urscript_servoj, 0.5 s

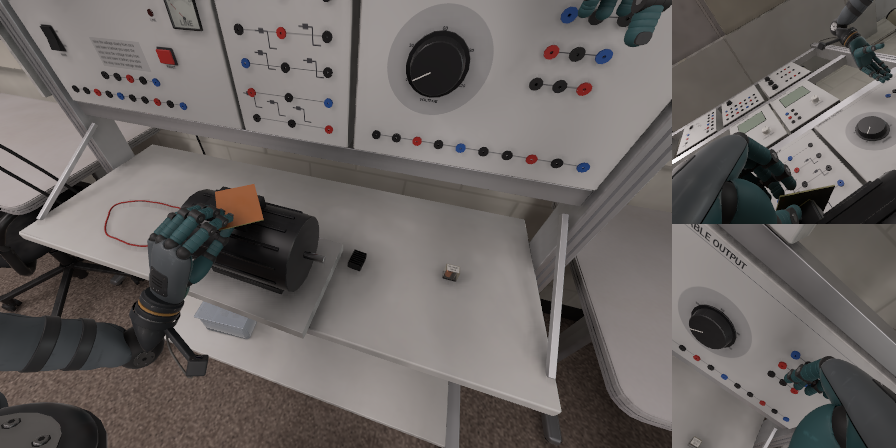R joints 135 19 -86 52 -88 99 -146, 505 -113 1274, 0 0 -100, 100 0 0, 96, tips 15 -12 123, 21 106 124, 4 106 125, -13 107 122, -28 104 102. L joints 50 88 -111 114 -108 -96 154, 372 293 1003, 97 -22 8, 10 11 -99, 14, tips 15 -32 124, 22 -61 126, 4 -61 125, -12 -62 121, -27 -63 109. Torso joints 680. Camera 131 27 1323, 66 22 -71, 31 -95 0
servoj([2.3479, 0.3286, -1.5076, 0.9140, -1.5375, 1.7300, -2.5497]) # right
rq_move(0) # right
set_thumb([0.015, -0.012, 0.123]) # right
set_index([0.021, 0.106, 0.124]) # right
set_middle([0.004, 0.106, 0.125]) # right
set_ring([-0.013, 0.107, 0.122]) # right
set_little([-0.028, 0.104, 0.102]) # right
servoj([0.8768, 1.5330, -1.9344, 1.9862, -1.8832, -1.6697, 2.6885]) # left
rq_move(218) # left
set_thumb([0.015, -0.032, 0.124]) # left
set_index([0.022, -0.061, 0.126]) # left
set_middle([0.004, -0.061, 0.125]) # left
set_ring([-0.012, -0.062, 0.121]) # left
set_little([-0.027, -0.063, 0.109]) # left
set_torso([0.680])

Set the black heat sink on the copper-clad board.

servoj([2.3472, 0.3278, -1.5079, 0.9122, -1.5376, 1.7295, -2.5507]) # right
servoj([0.8061, 1.5959, -1.9790, 2.0514, -1.9601, -1.7546, 2.6498]) # left
rq_move(219) # left
set_thumb([0.015, -0.033, 0.124]) # left
set_index([0.021, -0.061, 0.125]) # left
set_little([-0.027, -0.064, 0.109]) # left
